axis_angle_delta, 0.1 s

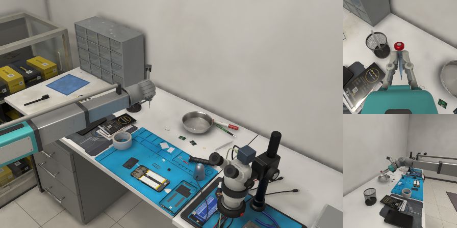R 732 639 197, 10 88 -47, 99 -10 3, 6. Camera 683 -737 1016, 9 81 -58, 100 -9 3

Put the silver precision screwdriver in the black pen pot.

position: -1.6 4.4 2.8; rotation: 0.99 0.04 -0.14 9.4; gripper: 0.0
